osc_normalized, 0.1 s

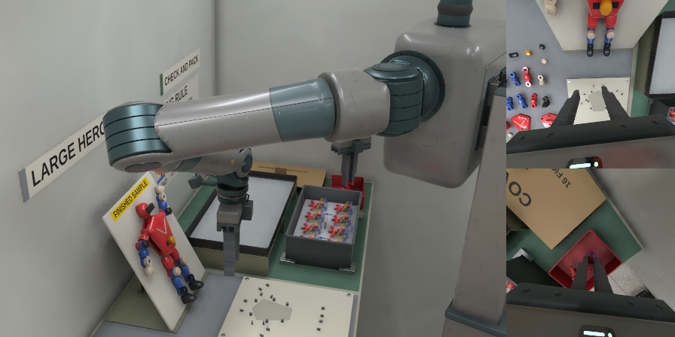R 457 -487 52, 0 0 -100, -46 -89 0, 13. L 394 258 151, 0 0 -100, 47 -89 0, 54. Base. Camera -278 1175 907, 51 -75 -41, -82 -57 2

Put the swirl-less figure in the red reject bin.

[0.000, 0.000, 0.000, 0.002, 0.004, -0.001, 0.63, 0.000, 0.000, 0.000, 0.000, 0.000, 0.000, 0.16, 0.000, 0.000, 0.000]
